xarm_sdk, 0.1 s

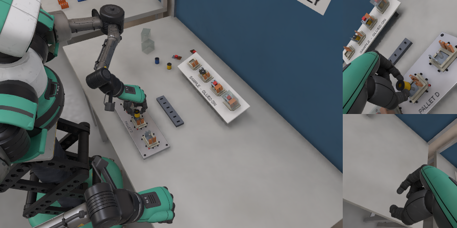R 378 -410 182, 0 0 -100, 96 26 0, 14, tips 15 26 124, 15 67 126, 7 44 74, -10 40 66, -21 39 59. L 364 7 76, 0 7 -100, -100 -7 -1, 9, tips 15 -30 124, 15 -63 125, 7 -45 66, -10 -41 59, -22 -41 53. Base. Camera 361 -641 846, 13 62 -77, 98 -18 2
right.set_servo_cartesian([378.0, -410.1, 182.0, 179.9, -0.1, 105.2])
right.set_gripper_position(125)
right.move_thumb(15.3, 26.4, 124.1)
right.move_index(14.9, 67.3, 125.6)
right.move_middle(6.6, 43.6, 74.3)
right.move_ring(-9.9, 39.9, 66.0)
right.move_little(-21.0, 39.0, 59.4)
left.set_servo_cartesian([364.3, 7.2, 75.6, -179.6, 4.0, -86.1])
left.set_gripper_position(76)
left.move_thumb(15.4, -30.2, 123.9)
left.move_index(15.3, -62.8, 124.9)
left.move_middle(6.7, -44.7, 65.9)
left.move_ring(-10.3, -41.4, 58.6)
left.move_little(-21.5, -40.7, 53.3)
base.move(0.0, 0.0, 0.0)

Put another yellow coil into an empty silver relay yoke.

right.set_servo_cartesian([378.0, -409.9, 182.1, 179.9, -0.1, 105.2])
right.set_gripper_position(120)
right.move_thumb(15.5, 26.2, 124.1)
right.move_index(14.8, 67.0, 125.5)
right.move_middle(5.7, 43.5, 73.7)
right.move_ring(-10.0, 40.4, 65.4)
right.move_little(-20.6, 39.0, 59.5)
left.set_servo_cartesian([364.4, 7.1, 71.3, -179.7, 3.9, -86.1])
left.set_gripper_position(0)
left.move_thumb(15.3, -35.4, 122.7)
left.move_index(16.3, -58.5, 123.5)
left.move_middle(6.6, -44.1, 66.2)
left.move_ring(-10.5, -41.6, 58.4)
left.move_little(-21.1, -40.6, 53.2)
